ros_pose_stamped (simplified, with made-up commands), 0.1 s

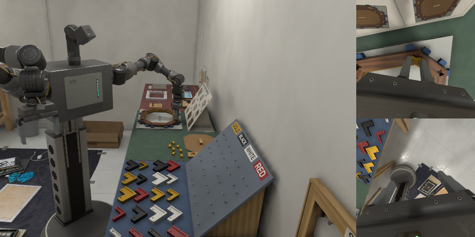R 448 -372 1173, 0 0 -100, 0 -100 0, 110. L 132 747 861, 0 0 -100, 36 -93 0, 23. Base. Camera 1445 -760 1643, -61 70 -37, 74 67 5
right_pose: {position: {x: 0.4484, y: -0.3719, z: 1.1729}, orientation: {x: 1.000, y: 0.000, z: 0.000, w: 0.001}}
right_gripper: {position: 0.1100}
left_pose: {position: {x: 0.1321, y: 0.7474, z: 0.8611}, orientation: {x: 0.983, y: 0.184, z: 0.000, w: 0.000}}
left_gripper: {position: 0.0232}
base: {forward: 0.0000, left: 0.0000, turn_left: 0.000}

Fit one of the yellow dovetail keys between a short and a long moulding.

right_pose: {position: {x: 0.4498, y: -0.3738, z: 1.1716}, orientation: {x: 1.000, y: 0.000, z: -0.001, w: 0.001}}
left_pose: {position: {x: 0.1332, y: 0.7465, z: 0.8617}, orientation: {x: 0.983, y: 0.185, z: 0.000, w: -0.003}}
left_gripper: {position: 0.0193}
